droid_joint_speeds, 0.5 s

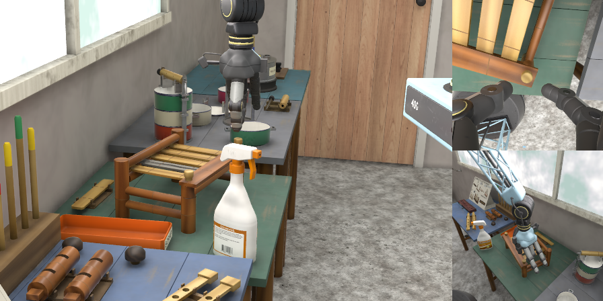R joints 30 39 -22 113 26 33 36, 465 -443 192, 0 0 -100, -27 -96 0, 39, tips 0 -33 176, 30 118 163, 0 30 178, -30 118 163. Torso joints 469. Camera 698 1229 654, -12 -94 -31, -99 11 3

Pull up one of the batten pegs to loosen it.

[0.02, 0.03, 0.02, 0.00, 0.02, -0.04, -0.01, 0.82, 0.000, 0.008, -0.001, 0.000, -0.002, 0.000, 0.000, -0.004, -0.001, 0.000, -0.002, 0.000, 0.000]
